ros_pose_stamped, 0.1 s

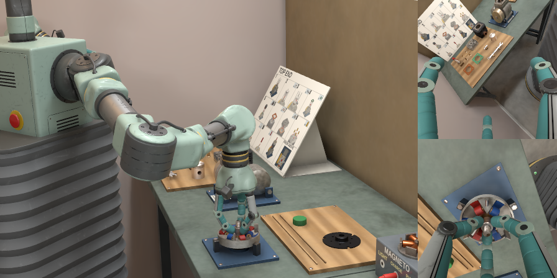R 142 -532 61, 0 -1 -100, 17 99 -1, 15, tips 0 -15 146, 13 7 146, -14 8 146. L 397 212 308, 30 -69 -66, -92 -40 0, 142, tips 0 82 147, 71 -41 147, -71 -41 147. Base. Camera -1007 -1310 669, 77 57 -28, 59 -81 -4
right_pose: {position: {x: 0.1416, y: -0.5315, z: 0.0615}, orientation: {x: 0.084, y: 0.996, z: -0.005, w: 0.001}}
right_gripper: {position: 0.0149}
right_thumb: {thumb_x: 0.0000, thumb_y: -0.0155, thumb_z: 0.1461}
right_index: {index_x: 0.0131, index_y: 0.0073, index_z: 0.1463}
right_middle: {middle_x: -0.0141, middle_y: 0.0076, middle_z: 0.1463}
left_pose: {position: {x: 0.3970, y: 0.2123, z: 0.3076}, orientation: {x: 0.763, y: -0.497, z: 0.344, w: 0.227}}
left_gripper: {position: 0.1421}
left_thumb: {thumb_x: 0.0000, thumb_y: 0.0820, thumb_z: 0.1466}
left_index: {index_x: 0.0711, index_y: -0.0411, index_z: 0.1465}
left_middle: {middle_x: -0.0711, middle_y: -0.0410, middle_z: 0.1465}
base: {forward: 0.0000, left: 0.0000, turn_left: 0.000}

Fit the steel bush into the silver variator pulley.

right_pose: {position: {x: 0.1413, y: -0.5315, z: 0.0616}, orientation: {x: 0.085, y: 0.996, z: -0.005, w: 0.001}}
right_gripper: {position: 0.0142}
right_thumb: {thumb_x: 0.0000, thumb_y: -0.0170, thumb_z: 0.1461}
right_index: {index_x: 0.0131, index_y: 0.0078, index_z: 0.1463}
right_middle: {middle_x: -0.0142, middle_y: 0.0081, middle_z: 0.1463}
left_pose: {position: {x: 0.3969, y: 0.2124, z: 0.3076}, orientation: {x: 0.763, y: -0.497, z: 0.345, w: 0.227}}
base: {forward: 0.0001, left: 0.0001, turn_left: 0.000}
